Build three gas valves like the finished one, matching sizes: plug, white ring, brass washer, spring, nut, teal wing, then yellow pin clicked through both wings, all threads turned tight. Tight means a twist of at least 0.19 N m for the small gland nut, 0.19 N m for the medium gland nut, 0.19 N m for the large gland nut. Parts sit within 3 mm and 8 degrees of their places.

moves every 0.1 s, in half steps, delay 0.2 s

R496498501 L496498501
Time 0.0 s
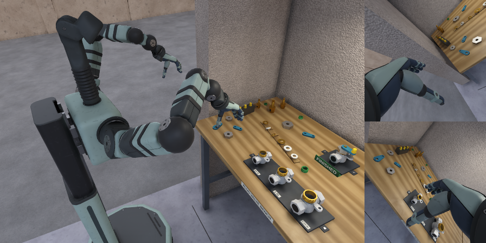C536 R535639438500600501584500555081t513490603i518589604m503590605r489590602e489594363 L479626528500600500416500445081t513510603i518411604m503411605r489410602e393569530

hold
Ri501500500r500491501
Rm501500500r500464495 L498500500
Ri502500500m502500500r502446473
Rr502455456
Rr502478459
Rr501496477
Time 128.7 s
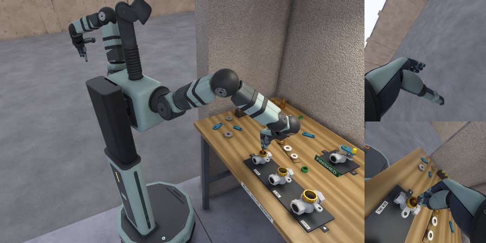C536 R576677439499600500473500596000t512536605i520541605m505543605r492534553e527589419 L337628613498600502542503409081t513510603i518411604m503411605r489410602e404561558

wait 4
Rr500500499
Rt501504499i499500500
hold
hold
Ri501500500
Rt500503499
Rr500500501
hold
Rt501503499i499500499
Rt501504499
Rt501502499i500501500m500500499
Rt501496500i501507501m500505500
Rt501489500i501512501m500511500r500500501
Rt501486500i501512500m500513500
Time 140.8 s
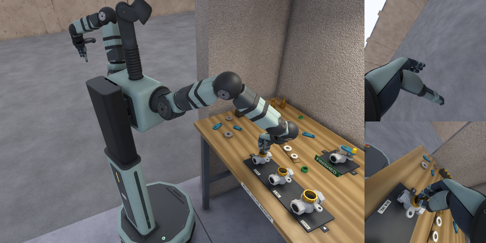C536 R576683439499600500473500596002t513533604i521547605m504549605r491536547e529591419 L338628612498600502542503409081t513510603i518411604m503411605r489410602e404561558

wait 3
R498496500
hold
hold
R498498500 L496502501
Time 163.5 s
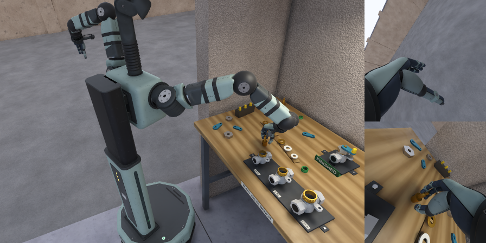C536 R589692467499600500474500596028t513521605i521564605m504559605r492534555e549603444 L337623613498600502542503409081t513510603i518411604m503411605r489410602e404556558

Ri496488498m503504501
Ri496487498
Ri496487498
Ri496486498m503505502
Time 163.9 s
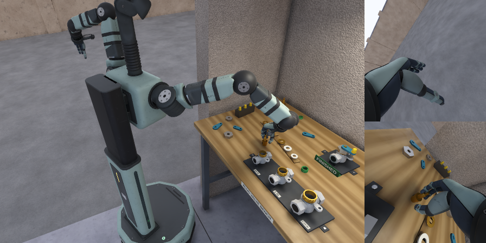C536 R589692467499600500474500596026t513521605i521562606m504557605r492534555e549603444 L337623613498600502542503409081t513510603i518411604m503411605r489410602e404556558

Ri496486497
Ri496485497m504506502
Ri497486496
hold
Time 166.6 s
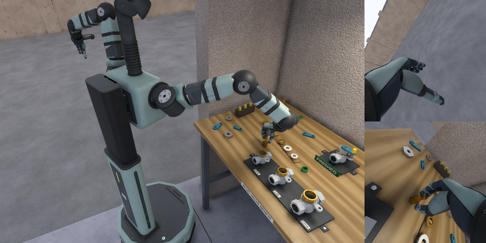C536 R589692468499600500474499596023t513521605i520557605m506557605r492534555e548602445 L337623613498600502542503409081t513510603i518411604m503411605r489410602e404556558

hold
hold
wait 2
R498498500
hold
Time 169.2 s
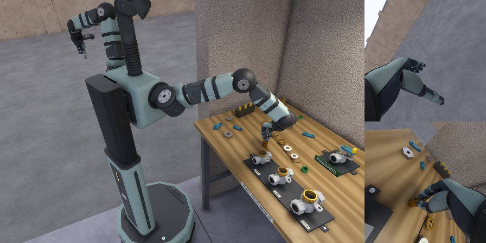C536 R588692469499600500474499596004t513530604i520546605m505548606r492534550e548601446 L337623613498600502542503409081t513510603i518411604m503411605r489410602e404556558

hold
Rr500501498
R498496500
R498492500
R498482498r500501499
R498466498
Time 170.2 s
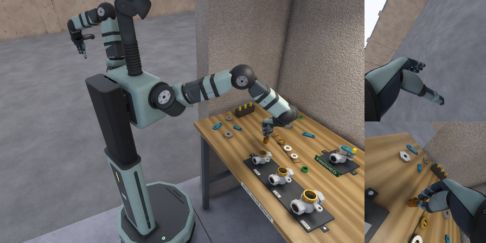C536 R588683469500600500473499596004t513530605i520546605m505548606r491536548e546595445 L337623613498600502542503409081t513510603i518411604m503411605r489410602e404556558

hold
hold
hold
hold
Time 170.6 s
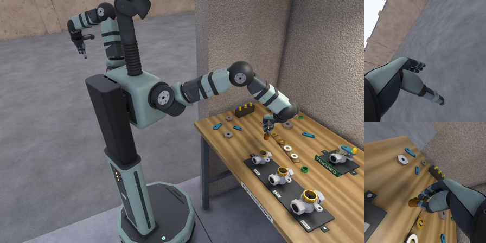C536 R588681469499600500473500596004t513531604i520546605m504548605r492536547e545594445 L337623613498600502542503409081t513510603i518411604m503411605r489410602e404556558

hold
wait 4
R492482489500498500500
R486466474500494500500
R476458449500490500500
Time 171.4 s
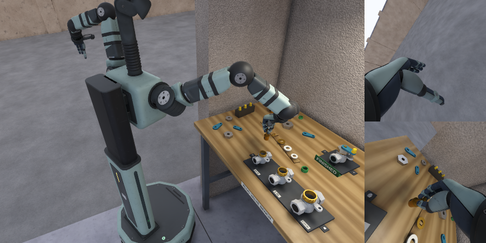C536 R588680468499600500473500596004t513531604i520546605m504548605r492536547e545593444 L338623613498600502542503409081t513510603i518411604m503411605r489410602e404556558

R466458426500486500500
R460460415500484500500
R460466413498484500500
R466476424498484500500
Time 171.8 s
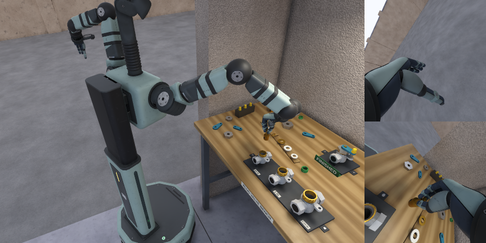C536 R582671454500600500464500593004t513531604i520546605m504548605r492536547e540588438 L337623613498600502542503409081t513510603i518411604m503411605r489410602e404556558

R472486440498486500500t499509497
R479500455500490502500e490502473
R485512468500494502500e493504479
R491518481e498506490
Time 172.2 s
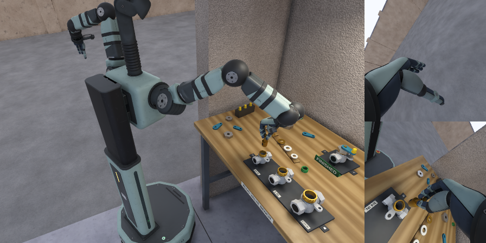C536 R576668441500600499455500589004t512531604i520546605m504548605r492536547e537588431 L337623613498600502542503409081t513510603i518411604m503411605r489410602e404556558

R495518493e504508499
hold
R498502502
R498498500
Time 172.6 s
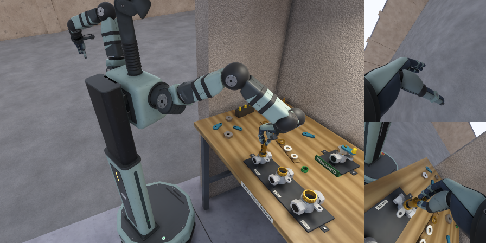C536 R575672438499600500454500589004t512531604i520546605m504549605r492536547e538589430 L337623612498600502542503409081t513510603i518411604m503411605r489410602e404556558

hold
hold
hold
hold
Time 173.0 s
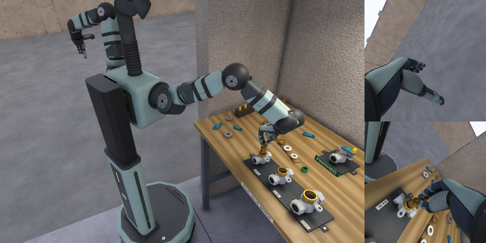C536 R575672439499600499454500589004t512531604i520546605m504549605r492536547e538589430 L337623613498600502542503409081t513510603i518411604m503411605r489410602e404556558

R498502500 L498506500
R498514500e500516502 L498518498e500518502
R498528500e498530502 L496532499e500534500
R496534501e498536500 L496536499e500540498
R496524499e498526500 L496526501e500530498
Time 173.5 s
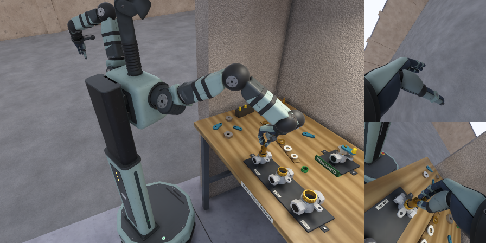C536 R575676439499600499454500589004t512531604i520546605m504549605r492536547e538593430 L338627612498600502542503409081t513510603i518411604m503411605r489410602e404559559

R498510498 L496512501e502514500
hold
hold
L498502498
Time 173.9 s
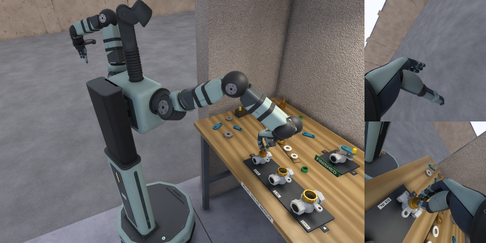C536 R575679439499600499454500589004t512531604i520546605m504549605r492536547e538596430 L337630613498600502542503409081t513510603i518411604m503411605r489410602e404563558

hold
hold
hold
hold
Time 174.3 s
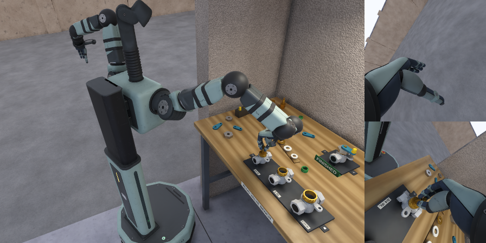C536 R575680439499600499454500589004t512531604i520546605m504549605r492536547e538596430 L337630612498600502542503409081t513510603i518411604m503411605r489410602e404563558

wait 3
R498506500e500506502 L496510501e500510500
R498518500e500518502 L496522501e500522500
R496524499e498524502 L498526500e500526500
R496514499e498516502 L498516498e502518498
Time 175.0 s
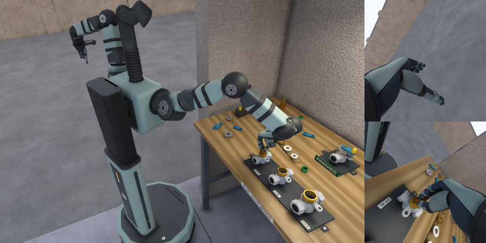C536 R575683439499600499454500589004t512531604i520546605m504549605r492536547e538598430 L337633613498600502542503409081t513510603i518411604m503411605r489410602e404565559

L498506498
hold
hold
hold
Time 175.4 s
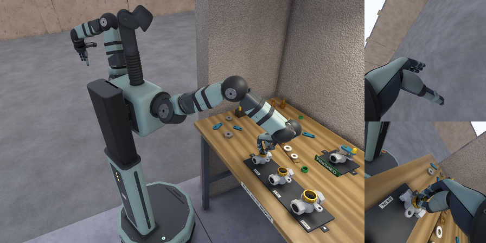C536 R575684439499600499454500589004t512531604i520546605m504549605r492536547e538600430 L337635612498600502542503409081t513510603i518411604m503411605r489410602e404567558

hold
R498498500
hold
hold
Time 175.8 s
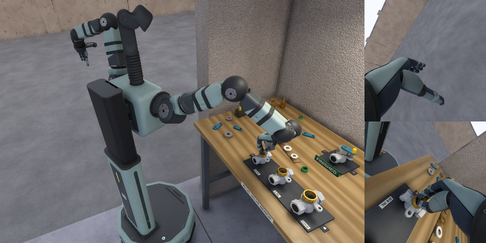C536 R575684439499600499454500589004t512531604i520546605m504549605r492536547e538601430 L338635612498600502542503409081t513510603i518411604m503411605r489410602e404567558

hold
Rt500507498m500495498
Rt500502499i500499499m500498499
Rt500499500i500501500m500501500
hold
Rt500499500i500501500m500501500
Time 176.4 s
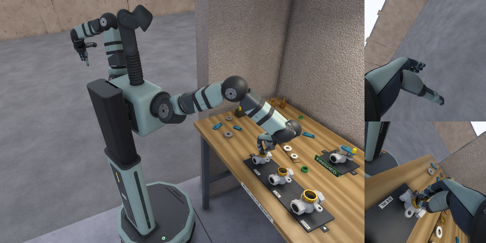C536 R575684439499600499454500589005t512530604i520546605m504549605r492536547e538601430 L337635613498600502542503409081t513510603i518411604m503411605r489410602e404567558

Ri500501500m500501500
Rt500497500i500504500m500503500
Rt500494500i500508500m500507500r500499502
R498500498t501493500i500508500r500499504
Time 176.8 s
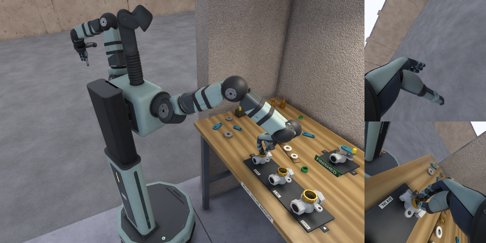C536 R575684439499600499454500589007t512529604i520548605m504551605r492536547e538600430 L337635612498600502542503409081t513510603i518411604m503411605r489410602e404567558

Rm501504500r500499504
Ri500503501r500499505
Rr500499504
Rr500499504
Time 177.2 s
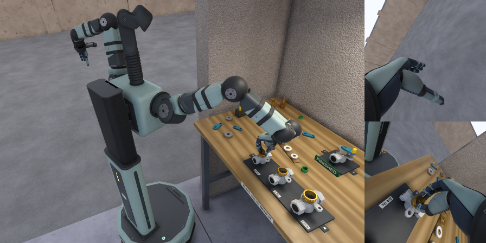C536 R575684439499600499454500589021t512522604i520556605m505557605r492534551e538601430 L338635613498600502542503409081t513510603i518411604m503411605r489410602e404567558

hold
hold
R498494500m500501501 L496494499
R498480500e500480502 L496482499e500482500
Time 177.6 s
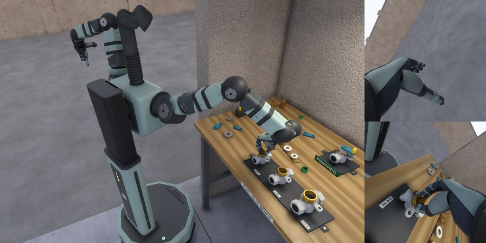C536 R575684439499600499454500589022t512522604i520557606m505556605r492533555e538601430 L337635613498600502542503409081t513510603i518411604m503411605r489410602e404567558

R498464500e501462504 L498466500e500464502
R498454498e500452502 L498458500e500454502
R498458498m500500499e500456502 L498460500e500456502
R498468498e500468502 L496470499e500468500
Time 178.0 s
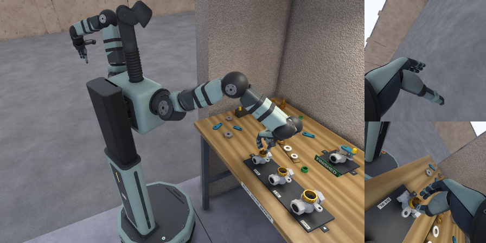C536 R575677439499600499454500589023t512522604i520557606m505558606r492533555e538594430 L338628613498600502542503409081t513510603i518411604m503411605r489410602e404561558

R498484500 L498486498e500486500
hold
hold
hold
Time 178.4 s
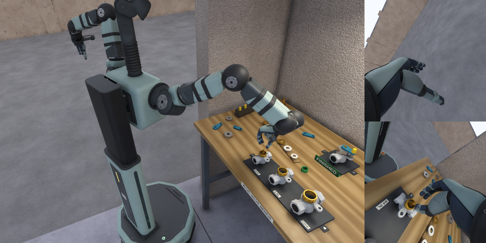C536 R575673439499600499454500589022t512522604i520557606m505557605r492533555e538590430 L338624612498600502542503409081t513510603i518411604m503411605r489410602e404557558

hold
R501492508500512498500
R504488515500524498500 L496500501
R502488512500518500500e481478495
Re476482479
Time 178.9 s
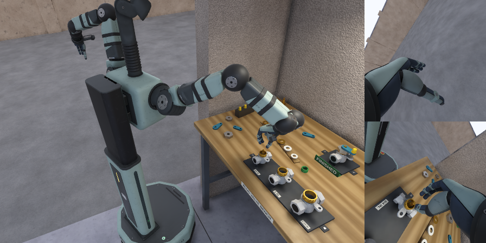C536 R576673440500600499459501591023t512522604i520557606m505557605r492533555e537588431 L338624612498600502542503409081t513510603i518411604m503411605r489410602e404557558

R496498501500502500500e476486474
Re478488475
Re478492475
Re480496475
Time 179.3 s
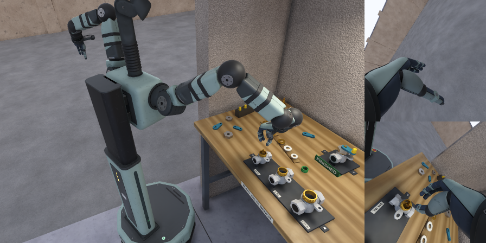C536 R576672441499600499465501594023t512522604i520557606m505557605r492533555e532585426 L337624613498600502542503409081t513510603i518411604m503411605r489410602e404557558

R496498499e482498477
Re484500476
R496498499500500500500e486504476
Re488508476
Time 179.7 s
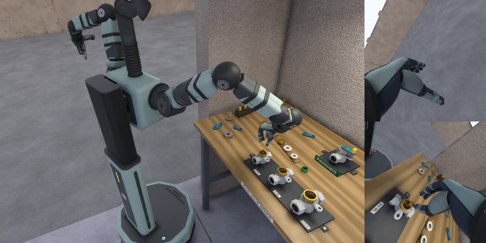C536 R576672441499600499465501594023t512522604i520557606m505557605r492533555e528584421 L337624613498600502542503409081t513510603i518411604m503411605r489410602e404557558

Re490510477
Re495512479
Re497516480
Re497518480
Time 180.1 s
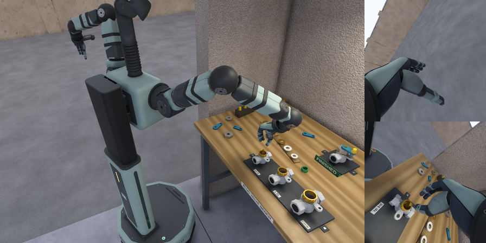C536 R576672441500600499465500594023t512522604i520557606m505557605r492533555e525586416 L337624613498600502542503409081t513510603i518411604m503411605r489410602e404557558

Re499522482
Re503524483
Re506524485
Re506526487
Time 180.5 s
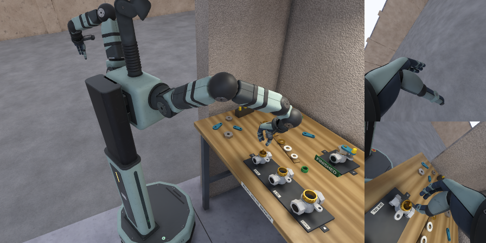C536 R576672441500600499465501594023t512522604i520557606m505557605r492533555e525591411 L337624613498600502542503409081t513510603i518411604m503411605r489410602e404557558

R496500501t500499500i500502499m500501500e508530487
R502504514500522500500t500495500i500505499m500504500e494534473
R509508531500548500500t500494500i500506500m500505500
R513510543500564500500
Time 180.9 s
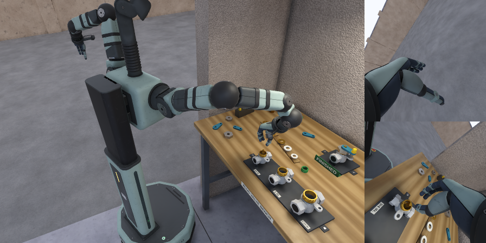C536 R577672442500600499470501596025t512521604i520558605m505559605r492533555e525597407 L338624613498600502542503409081t513510603i518411604m503411605r489410602e404557558

R515510546500568500500
R518512548500568498500
R518512548500568498500
R518512548500568498500
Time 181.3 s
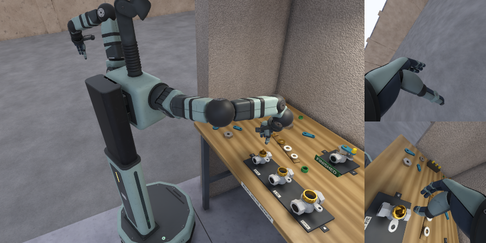C536 R580674450499600499512501599034t512516604i520562605m505562605r492533555e520607398 L337624612498600502542503409081t513510603i518411604m503411605r489410602e404557558

R517512546500568498500e506512501
R519512546500568498500e517516507
R519512546500568498500e530532513
R517514546500568498500e544550523
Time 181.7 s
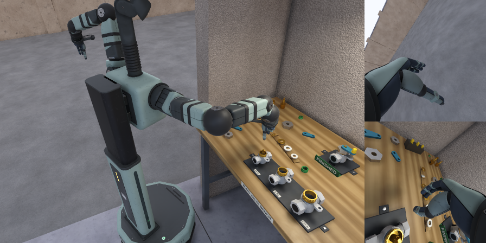C536 R584677461500600499558501581034t512516604i520562605m505563605r492533555e521611398 L337624613498600502542503409081t513510603i518411604m503411605r489410602e404557558

R519514544500568498500e556566534
R519514544500568498500e570576556
R519512546500568498500e577572577
R516510534500552498500e560550573
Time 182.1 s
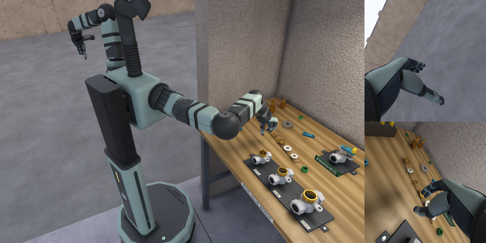C536 R589681472499600500593501537034t512516604i520562605m505563605r492533555e532624405 L337624613498600502542503409081t513510603i518411604m503411605r489410602e404557558

R508504525500532498500e539520555
R503504516500524500500e526496538 Le500502500
R502504512500520500500e524478535
R504504512500520500500e522468535
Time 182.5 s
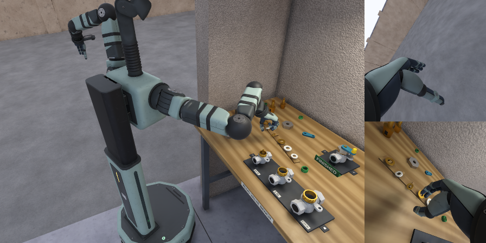C536 R591683478500600500600500509034t512516604i520562605m505563605r492533555e542630417 L338624613498600502542503409081t513510603i518411604m503411605r489410602e404557558

R504504512500520500500e520464535 Le500496502
R504506515500522500500e519458544
R507508521500534500500e525444567
R512506524500544498500e526436589
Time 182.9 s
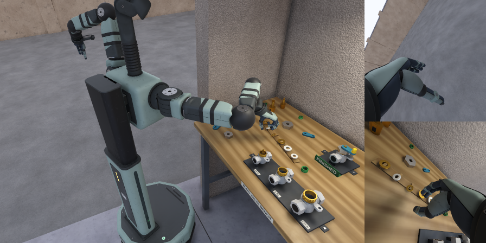C536 R592684481499600500600501494034t512516604i520562605m505563605r492533555e546622425 L337624613498600502542503409081t513510603i518411604m503411605r489410602e404557559

R515508530498552498500e524438614
R516512536498560498500e517450635
R519514542500566498500e507464649
R519516544500570498500e496486653
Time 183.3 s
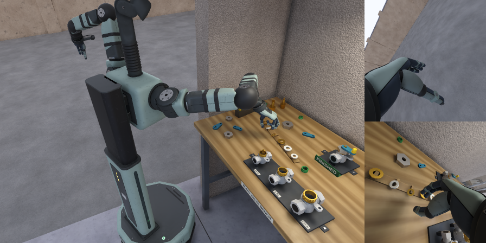C536 R595686487500600500593500464034t512516604i520562605m505563605r492533555e551610448 L337624613498600502542503409081t513510603i518411604m503411605r489410602e404557558

R517516544500568498500e483504650
R515516542500562498500e474524642
R514514536502552498500e471540622
R508518525502536498500e473542587
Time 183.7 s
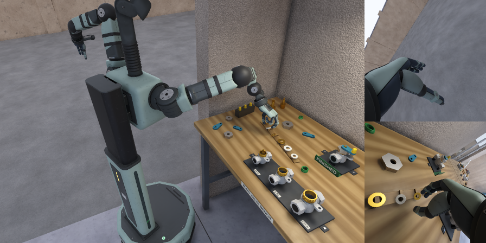C536 R599690496500600499565499424034t512516604i520562605m505563605r492533555e548610479 L337624613498600502542502409081t513510603i518411604m503411605r489410602e404557558

R504516512502518498500
R502508502
hold
hold
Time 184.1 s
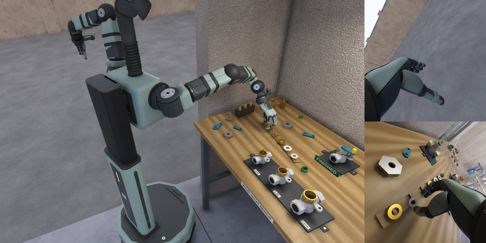C536 R601694501501600500546499411034t512516604i520562605m505563605r492533555e545616491 L337624613498600502542502409081t513510603i518411604m503411605r489410602e404557558

hold
hold
R498498498
hold
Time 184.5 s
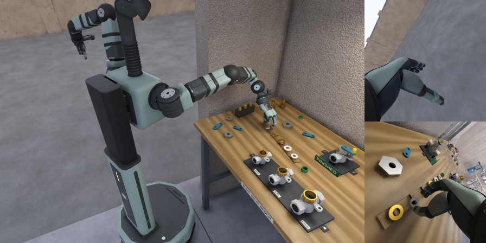C536 R601694501501600500546499411034t512516604i520562605m505563605r492533555e545616491 L337624613498600502542502409081t513510603i518411604m503411605r489410602e404557558

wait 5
R499500496
hold
hold
hold
R500498498494486499500e496490503
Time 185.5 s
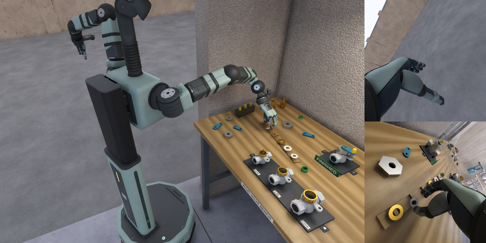C536 R601694501501600500546499411034t512516604i520562605m505563605r492533555e545616490 L337624613498600502542502409081t513510603i518411604m503411605r489410602e404557558

R500496500488470500500e491472506
R499494504482454501500e484460513
R497494507478444501500
R497494505474440502500e485466508
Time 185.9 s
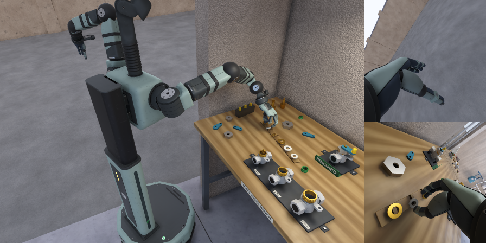C536 R601694502501600492563493423034t512516604i520562605m505563605r492533555e543611491 L337624613498600502542503409081t513510603i518411604m503411605r489410602e404557558

R499496504475440506500
R501498506473440510500
R501498506474440512500
R499498506472440515500
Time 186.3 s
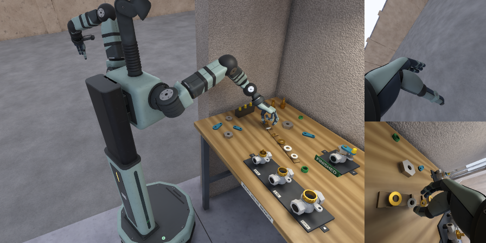C536 R601693503505597474590485460034t512516604i520562605m505563605r492533555e541604492 L337624613498600502542503409081t513510603i518411604m503411605r489410602e404557558

R499500504472442517500
R499502504475446518500
R499506504477452518500
R500512502482468513500
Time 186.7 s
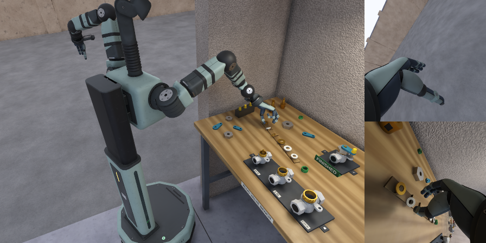C536 R601693504509591458600492504034t512516604i520562605m505563605r492533555e539599491 L337624613498600502542502409081t513510603i518411604m503411605r489410602e404557558

R500516500489482508500
hold
R500502500
hold
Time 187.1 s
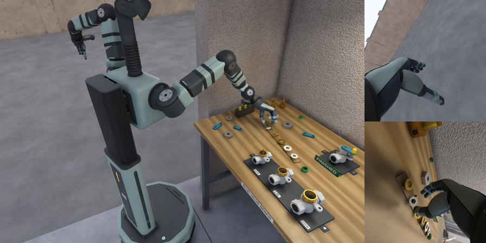C536 R601695504510587452598500521034t512516604i520562605m505563605r492533555e539600492 L337624613498600502542502409081t513510603i518411604m503411605r489410602e404557558

hold
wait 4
R497484496
R497472496
R500476498
